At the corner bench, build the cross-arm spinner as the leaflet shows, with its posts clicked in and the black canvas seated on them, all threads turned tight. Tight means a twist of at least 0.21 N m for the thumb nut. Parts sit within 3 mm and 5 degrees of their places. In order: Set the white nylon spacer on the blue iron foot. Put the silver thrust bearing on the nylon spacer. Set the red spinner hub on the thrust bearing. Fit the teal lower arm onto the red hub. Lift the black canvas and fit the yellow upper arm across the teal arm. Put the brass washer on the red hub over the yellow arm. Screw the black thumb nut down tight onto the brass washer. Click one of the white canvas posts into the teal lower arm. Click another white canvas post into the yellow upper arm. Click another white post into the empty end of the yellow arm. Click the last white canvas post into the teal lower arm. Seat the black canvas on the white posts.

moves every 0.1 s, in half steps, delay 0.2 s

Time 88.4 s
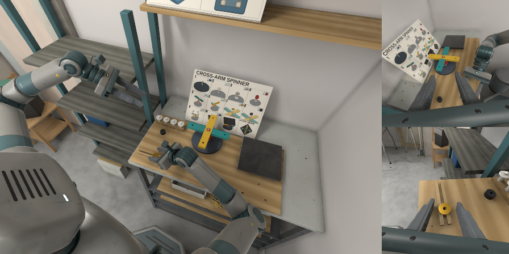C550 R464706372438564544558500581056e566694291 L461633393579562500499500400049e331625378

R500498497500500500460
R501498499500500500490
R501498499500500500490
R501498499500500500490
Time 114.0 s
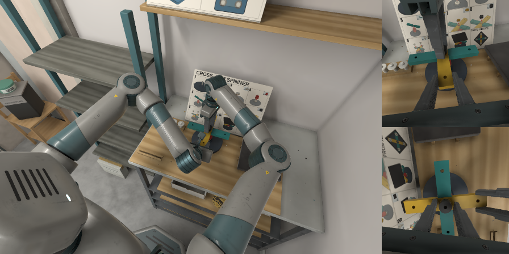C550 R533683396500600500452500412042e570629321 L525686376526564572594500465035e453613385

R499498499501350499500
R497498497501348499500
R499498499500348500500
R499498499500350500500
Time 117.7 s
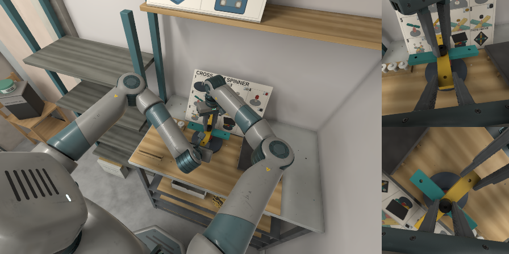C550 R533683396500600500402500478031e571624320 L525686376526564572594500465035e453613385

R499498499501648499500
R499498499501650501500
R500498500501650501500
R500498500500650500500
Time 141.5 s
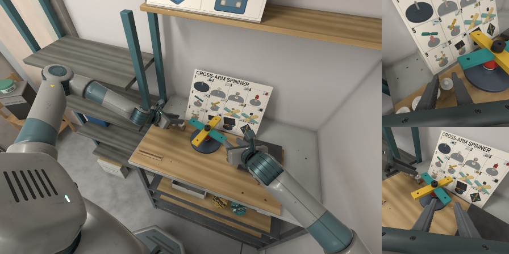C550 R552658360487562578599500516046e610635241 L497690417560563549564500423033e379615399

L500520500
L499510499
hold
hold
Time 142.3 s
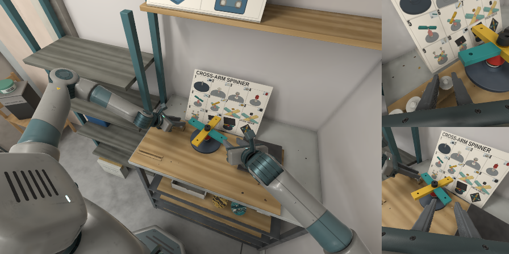C550 R551658360487562578599500516046e610636241 L498696418560563550564500423018e381619400

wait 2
L499480499
L499460499
L499422499501502499500e490444493
L500394497500506500500e487418487
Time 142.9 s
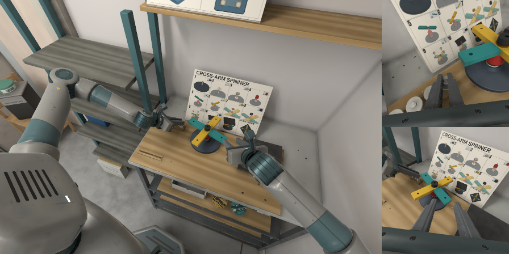C550 R551658360487562578599500516046e610636241 L498696418560563549564500423012e381619400

L509370489500508500500e489400483
L524366479500510500500e503394480
L553384460500512500500e538410485
L583412442500514500500e572428491
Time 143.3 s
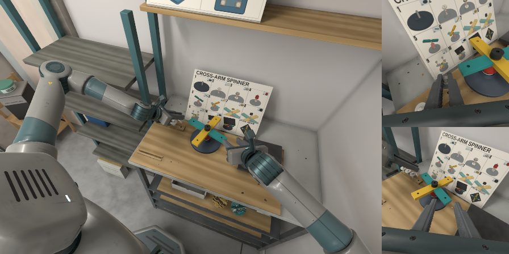C550 R551658360487562578599500517046e610636241 L498682418561563548562500422012e379608398

L607442427500516500500e605452496
L620464420500516500500e620468498
L624476416500514500500e627478496
L626480414500514500500e629484492
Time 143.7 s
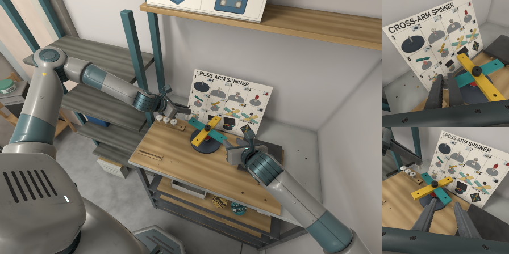C550 R551658360487562578599500516046e610636241 L509666411564563544556500417012e387595396

L624482413500514500500e629488486
L623484414501516499500e625490479
L613486418500514497500e614492476
L599492429500512497500
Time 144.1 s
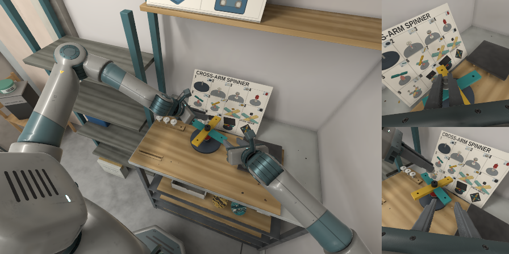C550 R552658360487562578599500516046e610635241 L530663398567564539550500413012e408591395

L572516447499510499500
L544542468
L520554483
L506550494501502499500e517542509
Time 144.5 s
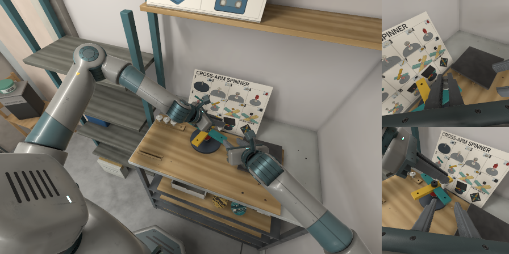C550 R552658360487562578599500516046e610636241 L547662386570563534544500410012e425590392

L500532497
L497516497
hold
R497498497
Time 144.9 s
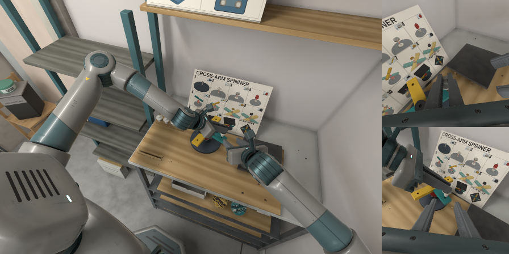C550 R551658360487562578599500516046e610636242 L550670385570563533542500409012e429597393

hold
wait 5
L494500500
L494504500
L494510500
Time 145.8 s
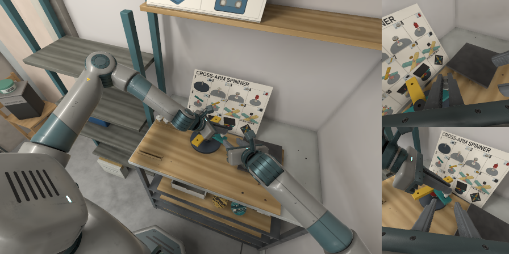C550 R552658359487562578599500516046e610636241 L550671385570563533542500409012e429597393

L497516500
L501518504
L506520509500500503500
L507524507501500504500
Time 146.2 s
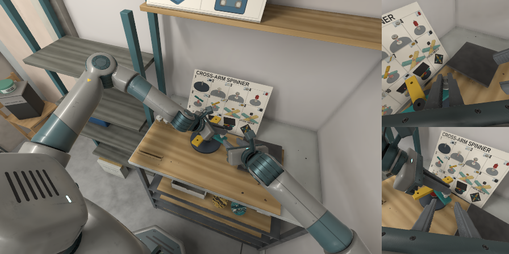C550 R552658359487562578599500516046e610636241 L550673385570563533542500409012e429599393

L507526502504500507500
L504528499506500509500
L503528497506500509500e531502489
hold
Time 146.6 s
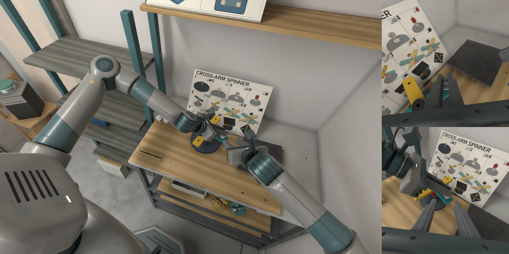C550 R552658359487562578599500516046e610636241 L551676386569564533542502409012e431601393

hold
L496516501496500501500
L493508501493500498500
L490496504493500496500
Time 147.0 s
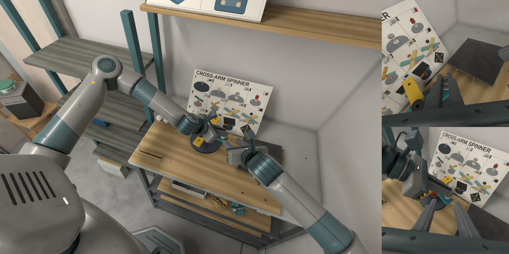C550 R551658359487562578599500516046e610636241 L552677385568564535542506409012e434600392

L489484505492500494500
L490478504
L490476501
L493478498
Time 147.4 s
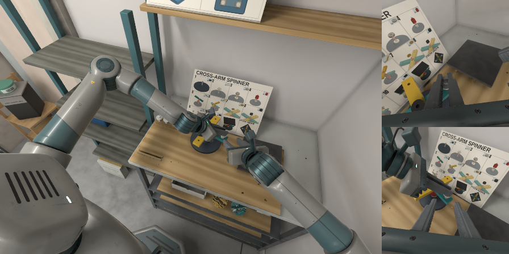C550 R552658360487562578599500516046e610636241 L551676386570564533542501409012e431601393

L497484497501500499500
hold
hold
hold
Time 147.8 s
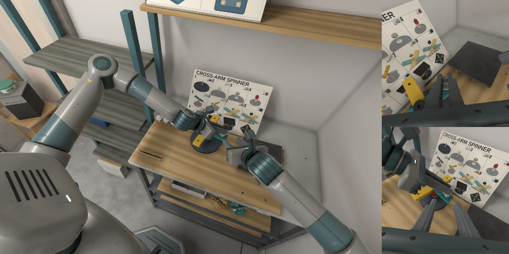C550 R551658360487562578599500517046e610636241 L550674386570564532542500409012e429600393

L500486497
L500482497e500488497
L500486497e499492499
L500500497e504502499
L501514496
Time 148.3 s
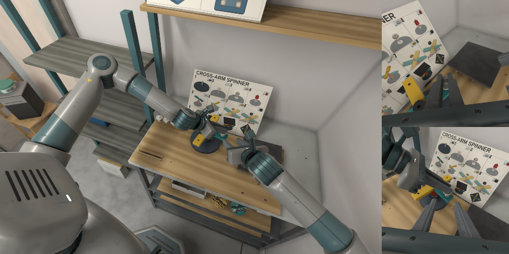C550 R551658360487562578599500517046e610635241 L550672387570564533542500409012e429599393

L503526494501502501500
L503530494503502503500
L504532493504502504500
L501532496504500507500
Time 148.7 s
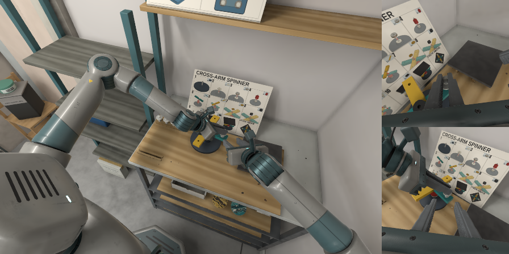C550 R552658360487562578599500516046e610636241 L551675386569564533542501409012e430600393

L500534497503498509500
L499532499e520506495
Le516506496
L494522500497500503500
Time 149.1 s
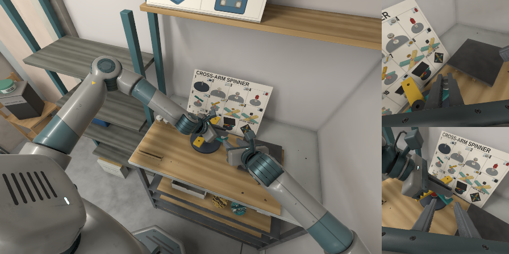C550 R551658359487562578599500516046e610636241 L552677385569564535542505409012e433601392

L493512501494500500500
L490498504492500497500
L487486504490500496500
L489478503493500496500e482490504
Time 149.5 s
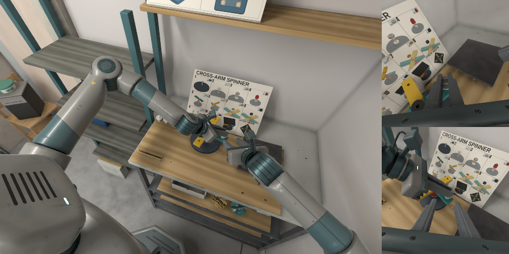C550 R552658359487562578599500516046e610636241 L552676386569563535542504409012e433601392

L490474501
hold
hold
hold
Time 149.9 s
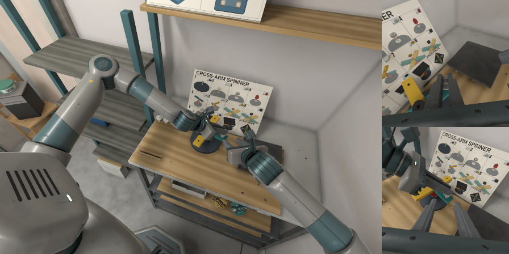C550 R551658360487562578599500517046e610636241 L550674386570564532542500409012e430601393

hold
hold
L499486499
L499480499
L500486497
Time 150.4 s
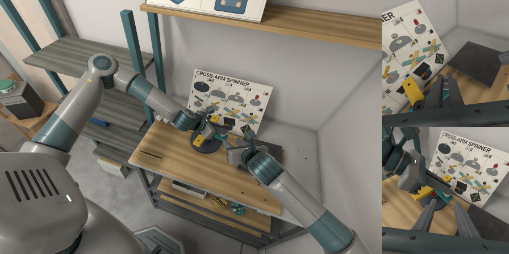C550 R552658360487562578599500517046e610635241 L550674386570564533542500409012e430599393

L500498497
L500512497
L500520497
L501524496501500501500e511514500
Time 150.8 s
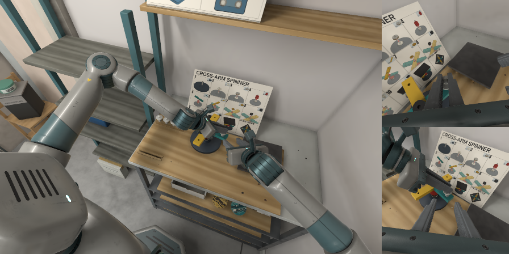C550 R552658359487562578599500517046e610635241 L550672386570564533542500409012e429598393

L501526496503500503500
L503528494503500506500
L501532496503500506500
L499534499501500507500
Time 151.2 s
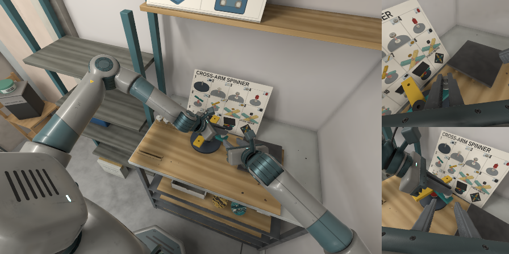C550 R552658360487562578599500516046e610635241 L551675386570564533542502409012e431600393

L497538497501500507500
hold
hold
L494526500496500504500
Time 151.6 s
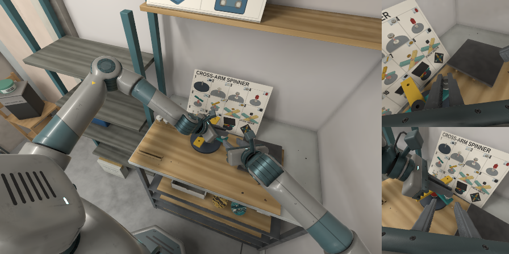C550 R551658359487562578599500516046e610636241 L552677386569563535542505409012e433601392

L493516501493500501500
L490502504490500498500e483498505
L487488504489500497500
L487478504
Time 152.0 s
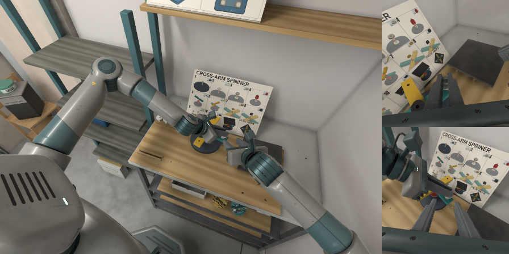C550 R551658359487562578599500516046e610636241 L552677386569563535542505409012e433602393

L490474501
L493476498
L497482497501500499500
hold
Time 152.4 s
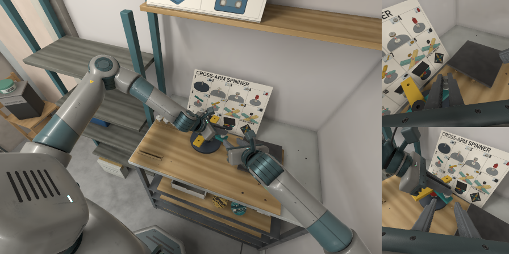C550 R552658360487562578599500517046e610636241 L551675386570564532542500409012e430600393

hold
hold
L499502496
L499508496
hold
